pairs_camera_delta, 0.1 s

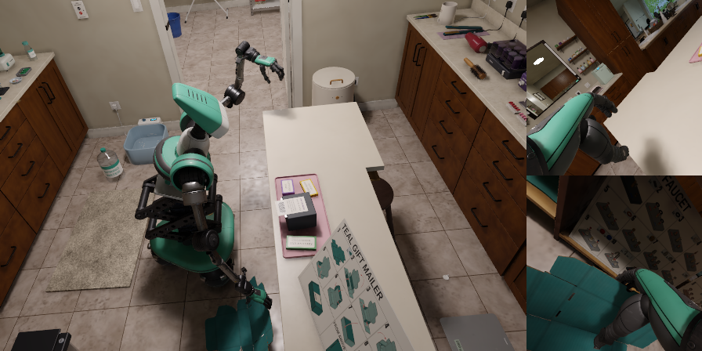R -26 683 1967, -8 78 62, 100 4 7, 96, tips 15 -12 123, 21 106 124, 4 106 125, -13 107 122, -28 103 103. L 58 -487 1854, 45 77 46, -77 8 63, 63, tips 14 -8 124, 24 -86 125, 6 -85 125, -10 -40 66, -21 -39 60. Base. Camera 2007, -8 -72 -68

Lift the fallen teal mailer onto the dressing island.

R: position x=+1 y=+1 z=+1 rotation rx=+0.0 ry=-0.2 rz=+0.2 thumb thumb_x=+0 thumb_y=+0 thumb_z=+0 index index_x=+0 index_y=+0 index_z=+0 middle middle_x=+0 middle_y=+0 middle_z=+0 ring ring_x=+0 ring_y=+0 ring_z=+0 little little_x=+0 little_y=+1 little_z=-1 | L: position x=+4 y=+1 z=+1 rotation rx=+0.0 ry=-0.2 rz=+0.2 grip=+1 thumb thumb_x=+0 thumb_y=+0 thumb_z=+0 index index_x=+0 index_y=+1 index_z=+0 middle middle_x=+0 middle_y=+0 middle_z=+0 ring ring_x=+0 ring_y=+0 ring_z=+1 little little_x=+0 little_y=+0 little_z=+0 | base forward=-3 left=+0 turn_left=+0.0
